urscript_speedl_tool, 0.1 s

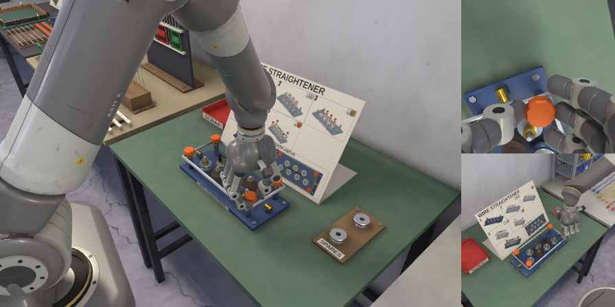R 28 615 654, 0 100 0, -96 0 -28, 26, tips 0 -23 175, 30 17 176, 0 26 179, -30 18 176. Base. Camera 725, -2 60 80, 100 4 0

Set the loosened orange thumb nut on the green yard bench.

speedl(in_tool([0.127, -0.065, 0.020, 0.00, 0.01, 2.11]), a=5)
rq_move(236)
set_thumb([0.000, 0.000, 0.000])
set_index([0.000, 0.000, 0.000])
set_middle([0.000, 0.000, 0.000])
set_ring([0.000, 0.000, 0.000])
set_base([0.000, 0.000, 0.00])
